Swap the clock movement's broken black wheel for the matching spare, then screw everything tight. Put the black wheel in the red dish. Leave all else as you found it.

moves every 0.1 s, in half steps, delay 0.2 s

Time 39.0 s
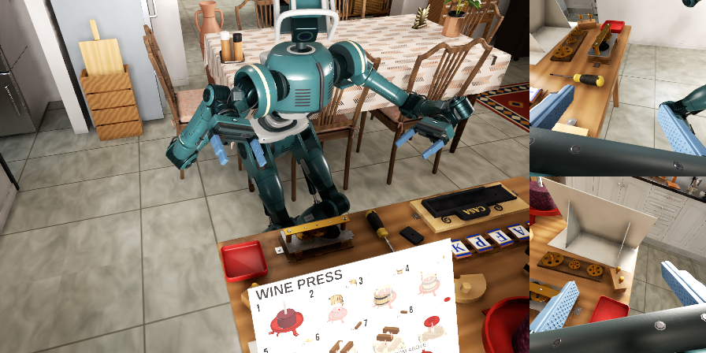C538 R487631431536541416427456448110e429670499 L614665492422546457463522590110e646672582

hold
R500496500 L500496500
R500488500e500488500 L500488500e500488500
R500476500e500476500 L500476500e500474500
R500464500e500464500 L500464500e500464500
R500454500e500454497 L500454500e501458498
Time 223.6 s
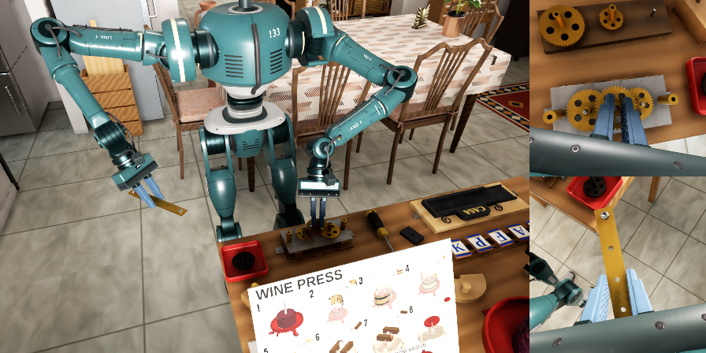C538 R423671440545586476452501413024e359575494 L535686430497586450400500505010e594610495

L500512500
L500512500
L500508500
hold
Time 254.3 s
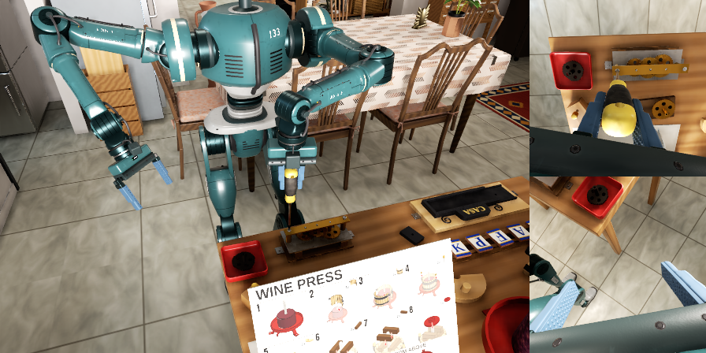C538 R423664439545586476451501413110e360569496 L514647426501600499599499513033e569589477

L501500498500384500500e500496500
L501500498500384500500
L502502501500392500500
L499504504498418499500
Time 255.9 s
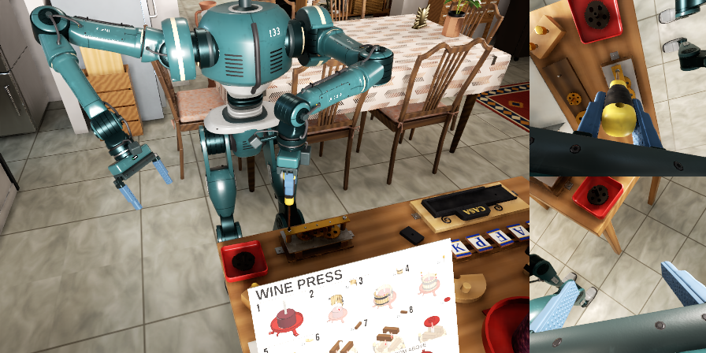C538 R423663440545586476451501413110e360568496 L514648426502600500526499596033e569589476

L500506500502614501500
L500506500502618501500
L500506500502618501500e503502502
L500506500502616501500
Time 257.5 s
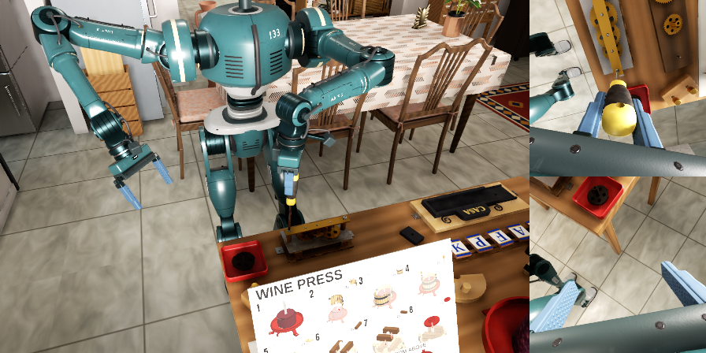C538 R423663440545586476451501413110e360569497 L514648426500600499469499405033e570590477

L500508500502618501500e502502504
L500508500502616501500e500504500
L500508500502616501500e500508500
L500506500502608501500e502504501
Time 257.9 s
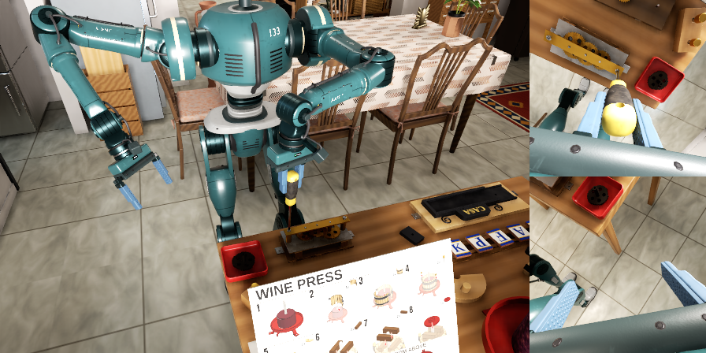C538 R423663440545586476451501413110e360568496 L514648426499600500409499459033e570591477

L500498500502556501500
L499488502500494500500
L497486500500438500500
L498492499500404500500e502494501
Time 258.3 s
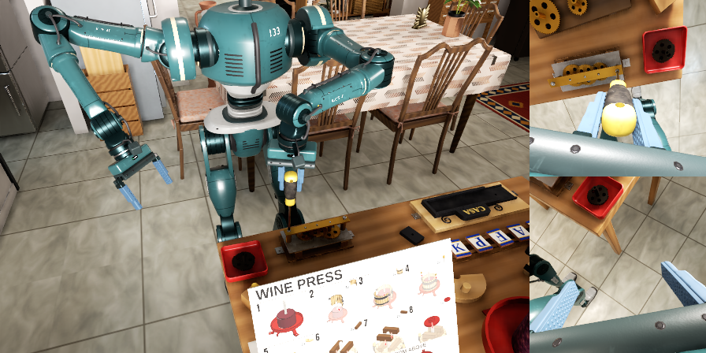C538 R423663439545586476451501413110e360568496 L514648426500600501401500512033e569591477

L500500500500388500500e502496501
L501500498500386500500
L499500502498384499500e502496501
L500496500498384499500
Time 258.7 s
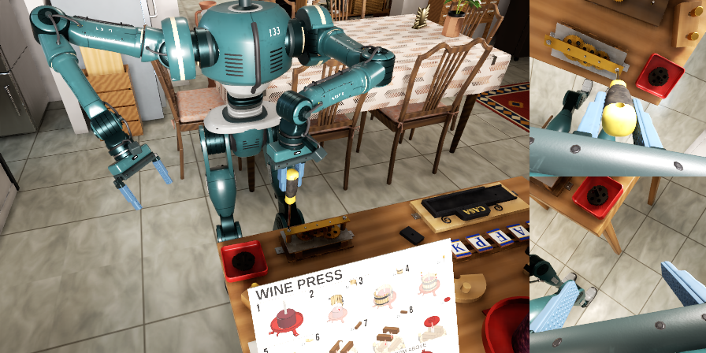C538 R423663439545586476451501413110e360569496 L514647426499600500421499439033e570590477

L501500498500384500500
L500500497500386500500e498498499
L500500500500384500500
L499500502498386499500e497492500
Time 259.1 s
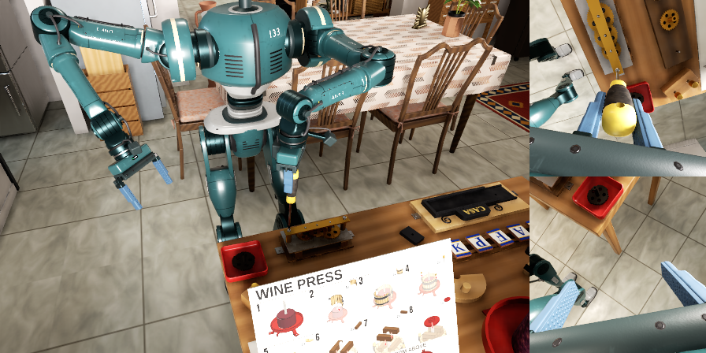C538 R423663440545586476451501413110e360568496 L514647426499600499482499402033e570590477

L503502500500384500500
L501498498500384500500
L501496498500386500500e495494496
L500500500500386500500
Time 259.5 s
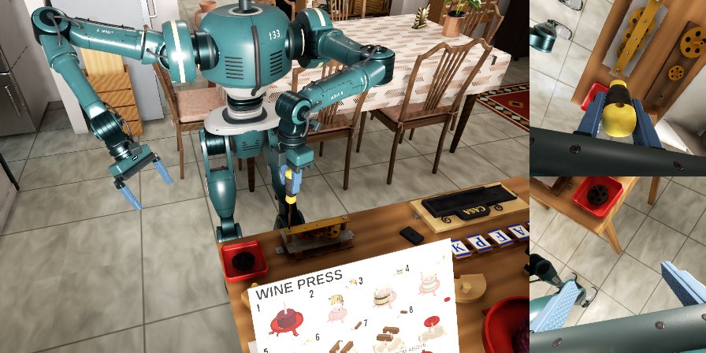C538 R423663439545586476451501413110e360569497 L514647426500600498569499427033e570589477

L499500502498384499500e496490499
L502502501500384500500
L501498498500386500500
L501496498500386500500
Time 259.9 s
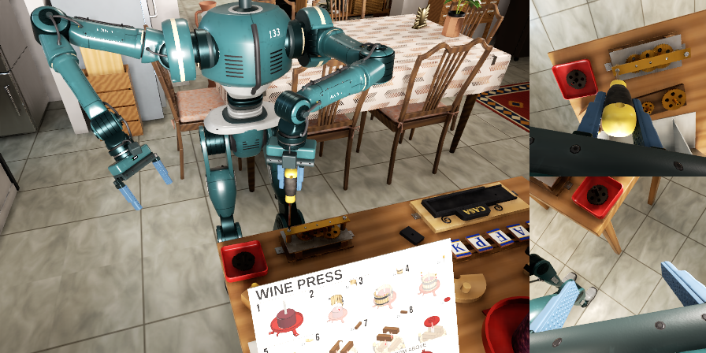C538 R423664439545586476451501413110e360569496 L514647426501600499600499492033e569588477

L502500501500386500500e500492500
L499500502498384499500
L499500502498384499500
L500502500500392500500
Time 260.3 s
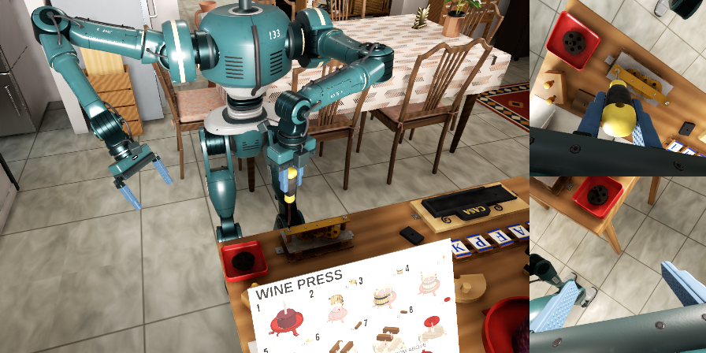C538 R423663439545586476451501413110e360569497 L515647426501600500573499568033e569588477

L501502498500416500500
L502506501500448500500
L500508503500476500500
L500508500500496500500
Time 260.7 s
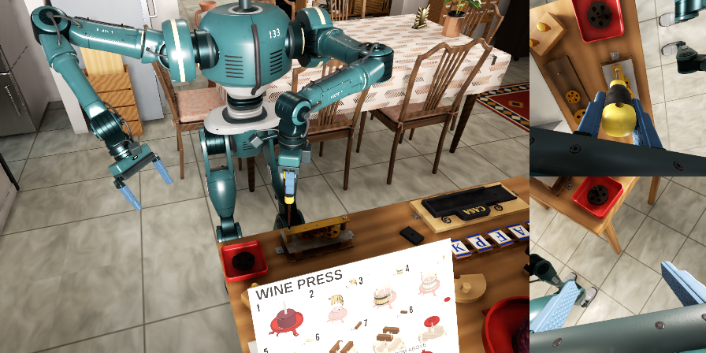C538 R423663439545586476451501413110e360569496 L514647426501600501514499599033e569587476

L500508500500514500500e498498499
L499508502500524500500
L499508502500518500500
hold
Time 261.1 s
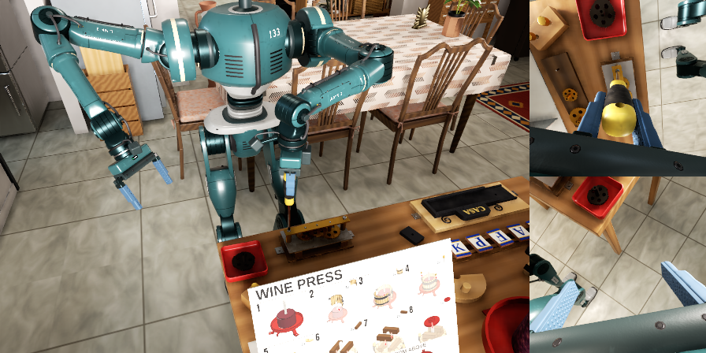C538 R423663440545586476451501413110e360568496 L515648426501600500515500599033e569588476

hold
L501506498502516501500
L501504498502538501500
L501504498502570501500
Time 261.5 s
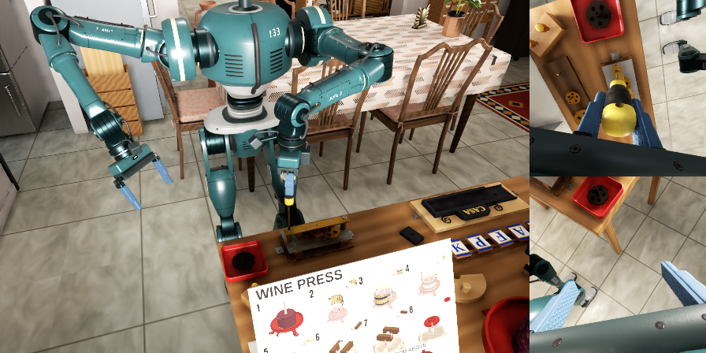C538 R423663440545586476451501413110e360568496 L514648426502600500521500598033e569588476

L499504502500596500500e502500501
L499504502500612500500
L501504498502618501500
L498504499503616500500e500504500
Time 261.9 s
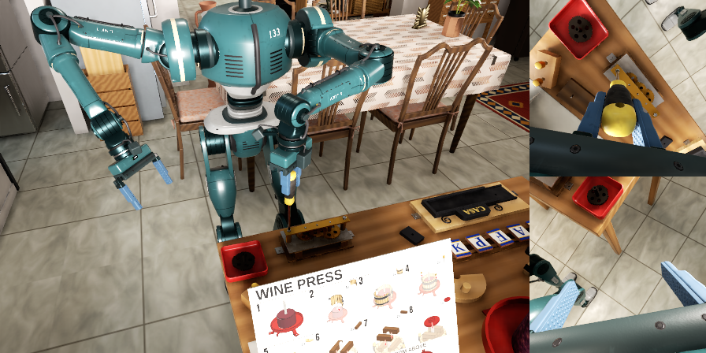C538 R423663440545586476451501413110e360569496 L514648426502600499569500573033e569588476

L501504498502616501500
L499504502500616500500
L499504502500616500500e503506500
Re499502502 L499504502500616500500
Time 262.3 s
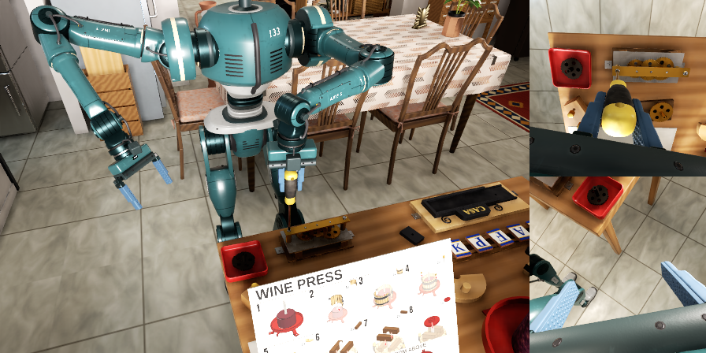C538 R423663440545586476451501413110e360568496 L514649426501600499600499498033e569589477

L500504500502616501500e502498501
L500506500502616501500
L499506502500616500500
L499506502500616500500
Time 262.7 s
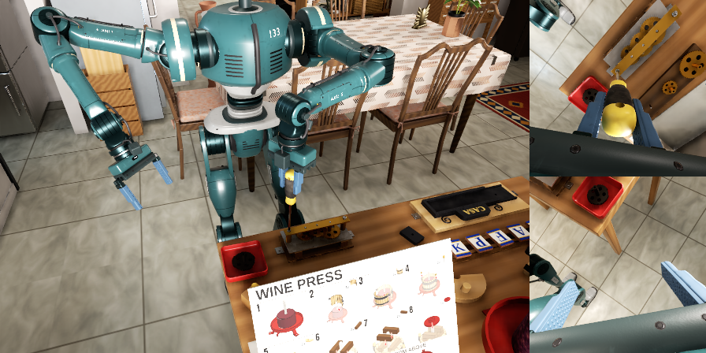C538 R423663440545586476451501413110e360569496 L514649426500600498566499425033e570589477

L500506500502616501500e500500500
L500506500502614501500
L499506502500614500500
L499506502500614500500
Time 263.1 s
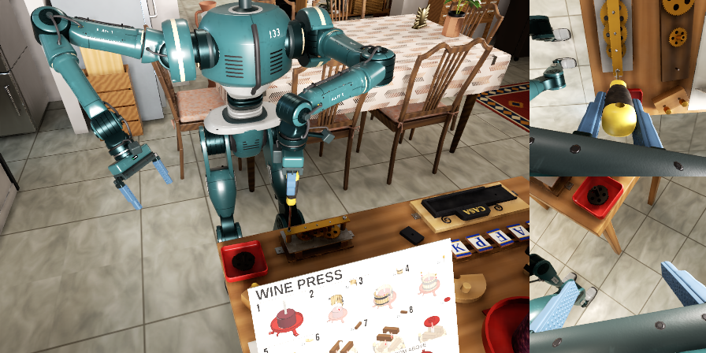C538 R423663440545586476451501413110e360569497 L514649426499600499488499401033e570590477

L500506500502614501500e498504499
L500506500502616501500
L500506500502616501500
L500506500502616501500e498506499
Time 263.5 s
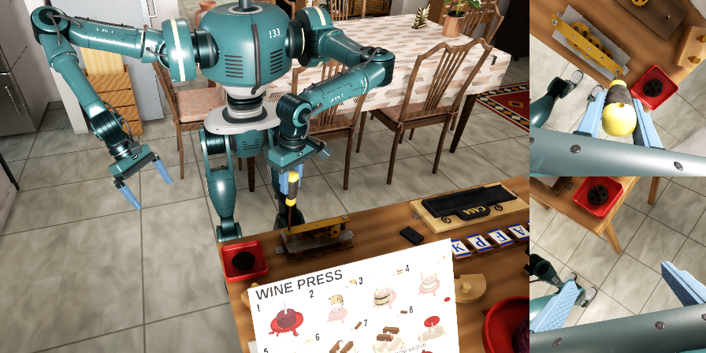C538 R423663440545586476451501413110e360569497 L514649426499600500419499441033e570590477

L500504500502604501500
L500496500502554501500
L498486499502492501500
L497484500500436500500e500490500
